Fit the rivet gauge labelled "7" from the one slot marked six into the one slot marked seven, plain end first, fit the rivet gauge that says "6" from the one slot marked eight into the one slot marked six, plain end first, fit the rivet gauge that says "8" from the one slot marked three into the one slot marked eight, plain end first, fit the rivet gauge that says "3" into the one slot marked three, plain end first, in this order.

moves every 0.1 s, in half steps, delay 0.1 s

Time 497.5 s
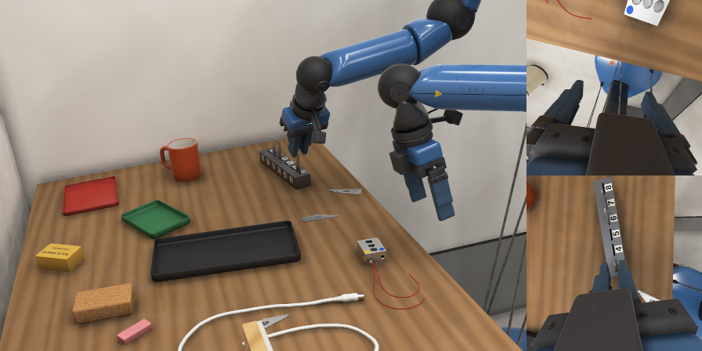C524 R505636592480587546592500540016e591567589 L561636508521598495476510597094e627574493

R502520499
R500510500
hold
hold
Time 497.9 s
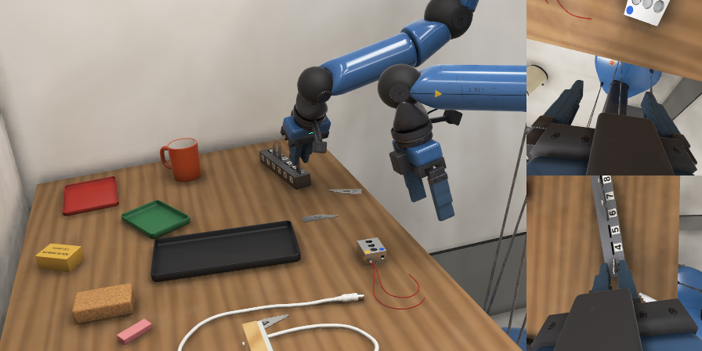C524 R505641592480587546592500540016e589567589 L561636508521598495476510597094e627574493

R502498499500500500484
hold
R500500500
hold
hold
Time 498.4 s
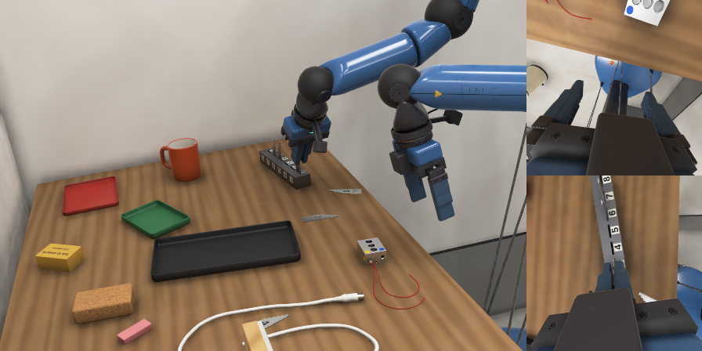C524 R505641592480587546592500540001e590567589 L561636508522598495476510597094e627574493

hold
R500498500
R500488500
R500474500
R500456500
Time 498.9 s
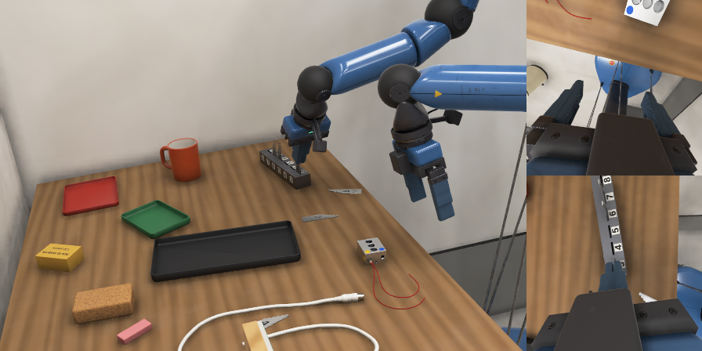C524 R505639592480587546592500540001e590567589 L561636508522598495476510597094e627574493

R499440503
R495430516
R488428533
R477438554
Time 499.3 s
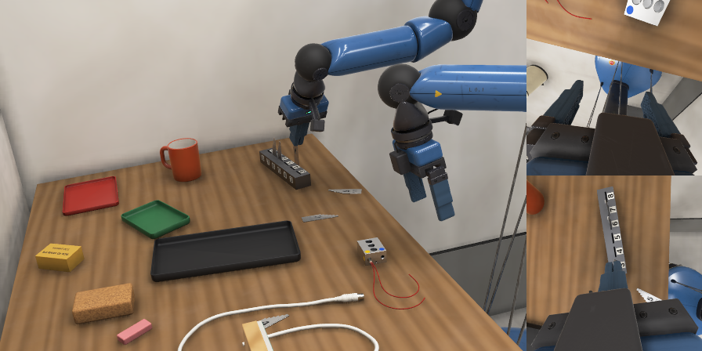C524 R504629592480587545592500540001e592568590 L561636508522598495476510597094e627574493

R470452569
R465472581
R462490586
R461496588
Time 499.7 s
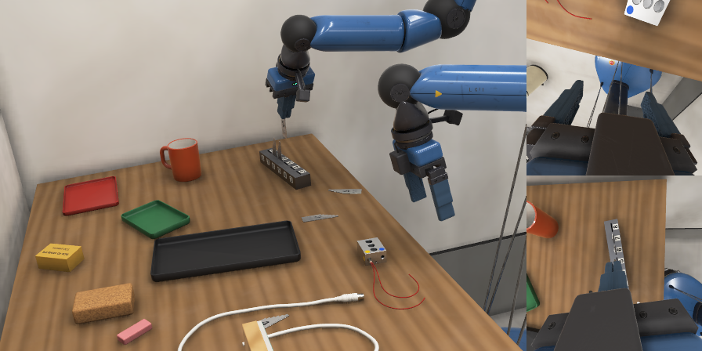C524 R498616607480587545592500540001e589567594 L561636508521598495476510597094e627574493

R462500586
R470514571
R479530553
R488550529
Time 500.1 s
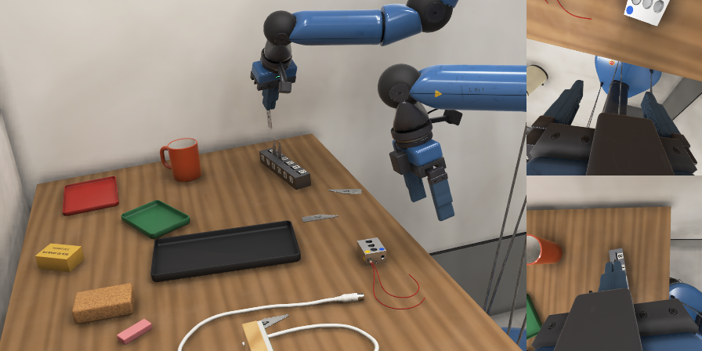C524 R490618626480587546592500540001e581564599 L561636508521598495476510597094e627574493

R496562508
R501556497
R501540496
R501520497
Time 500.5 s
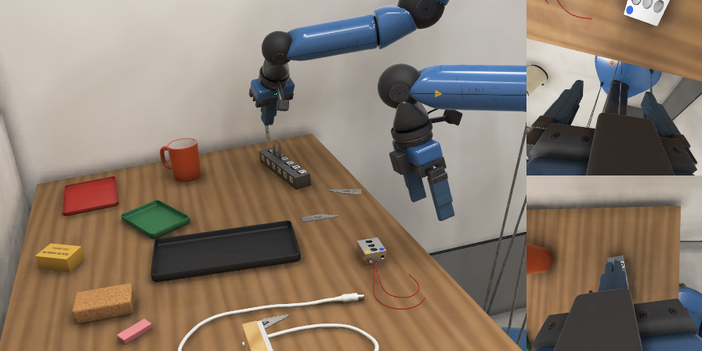C524 R488630630480587546592500540001e578562601 L561636508521598495476510597094e627574493

hold
hold
hold
R500502500
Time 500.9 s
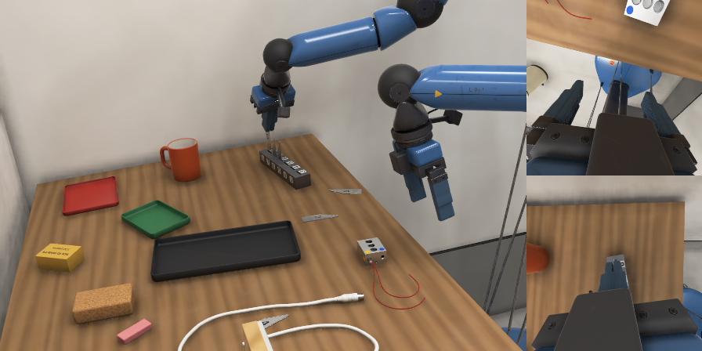C524 R488632630480587546592500540001e578562601 L561636508522598495476510597094e627574493

R498506501
R498510501
R500512500
R502510499
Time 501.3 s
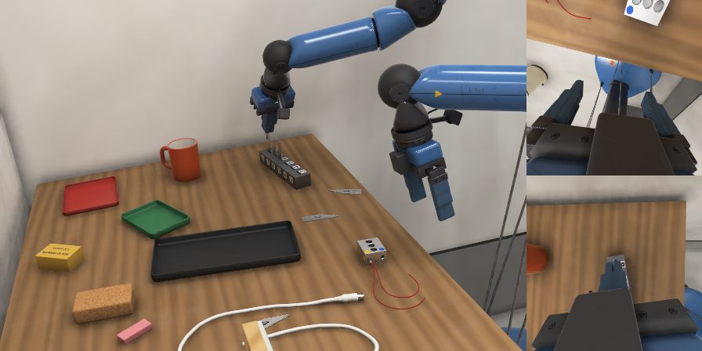C524 R488634630480587546592500540001e577561601 L561636508522598495476510597094e627574493

R502510499
R502514499
R501518502
R499512503
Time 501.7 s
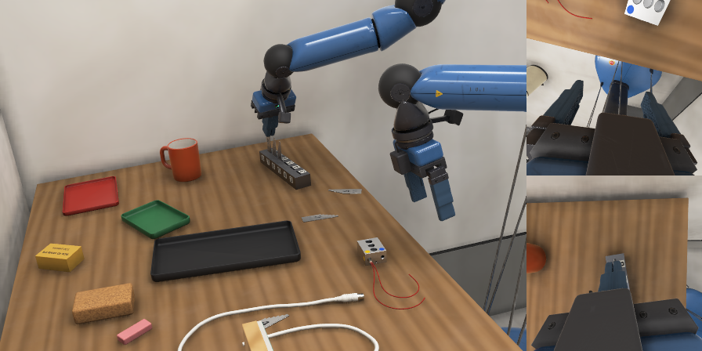C524 R488636629480587546592500540001e576561601 L562636508521598495476510597094e627574493

R500510500
R500508500
R500508500
R500508500
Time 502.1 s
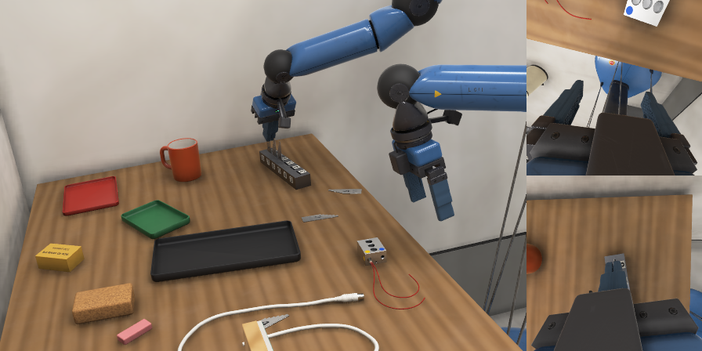C524 R488639630480587546592500540001e575560601 L561636508522598495476510597094e626574493

R500510500
R500508500
hold
hold
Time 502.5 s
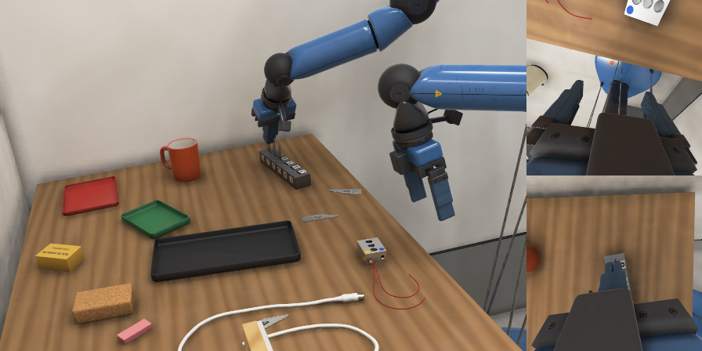C524 R488641630480587546592500540001e574559601 L561636508521598495476510597094e627574493

R500504500500500500519 L499500484500494500500
R500502500 L495498466500486500500
R501492502 L493498458500482500500
R502478499498500501537 L494500462498484501500
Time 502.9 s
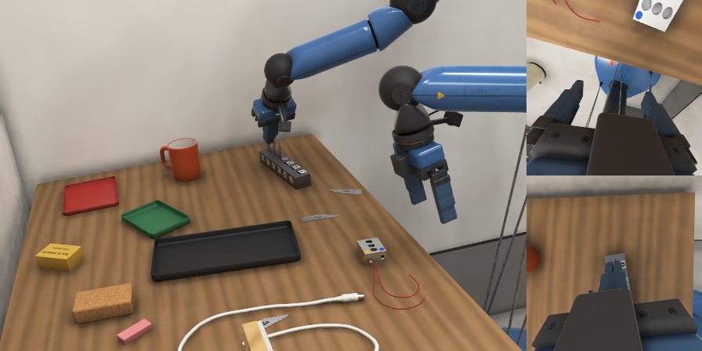C524 R488641630480586546592500540003e574559601 L561636505522598497471510595094e627574493

R503464489500496500500 L497500478498492501500
R509456476500490500500 L499498492500498500500
R517464455500482500500
R524478431500474500500
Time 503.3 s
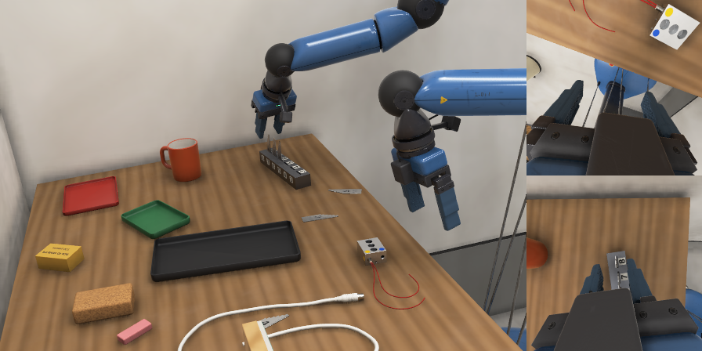C524 R489634627478587545590500544040e579563600 L560636499522598498464510593094e627574493

R527490416500468500500
R529496407500466500500
R530498404500464500500
R531500406500464500500
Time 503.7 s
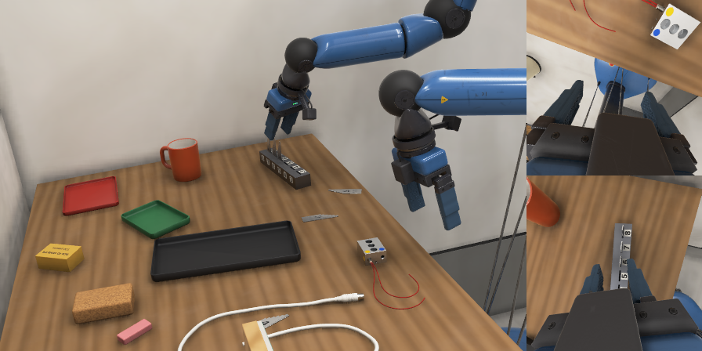C524 R494630612470587539580500560040e592568596 L560636499522598498464510593094e627574493

R531500406500464500500
R531500406500464500500
R533500405500464500500
R533502405500464500500
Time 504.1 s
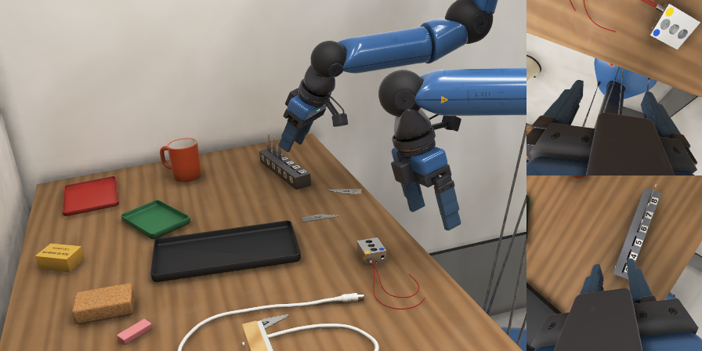C524 R501630590460586530560500580040e603571593 L560636499522598498464510593094e627574493

R530504404500464500500
R531508406498464501500
R533518407497464499500
R529526413500464500500
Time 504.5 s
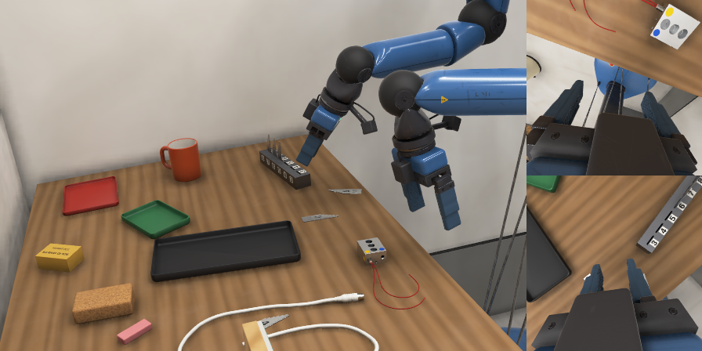C524 R509631566452586516532500595040e609573592 L560636499522598498464510593094e627574493

R524538429500464500500
R517548448497464499500
R509554470498466501500
R504554486500470500500
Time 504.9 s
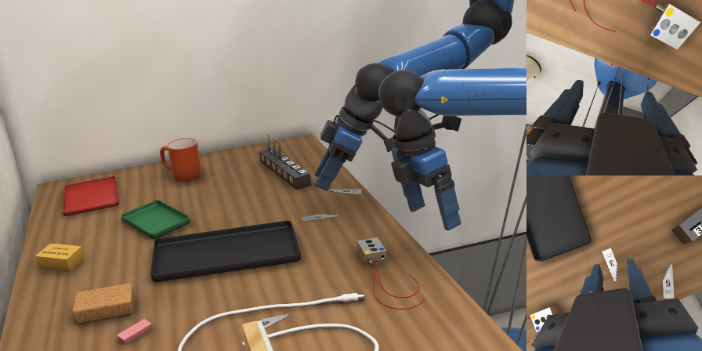C524 R515638552450586504508500600040e610573591 L560636499522598498464510593094e627574493

R501542496500476500500
R500524500498484501500
R501512502
hold
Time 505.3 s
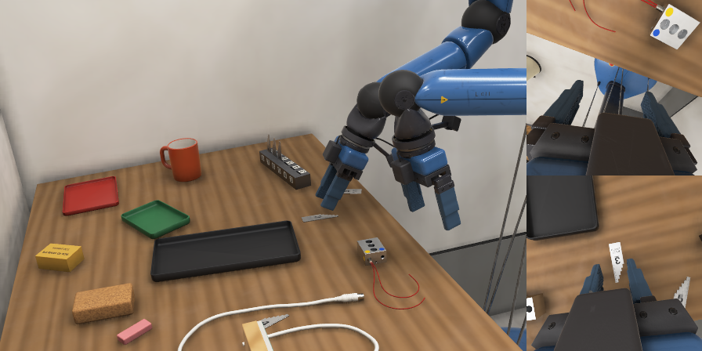C524 R515648548450586493486500599040e610573592 L560636499522598498464510593094e627574493

hold
R499504498502500499490
R502510499
R502516499499500498500
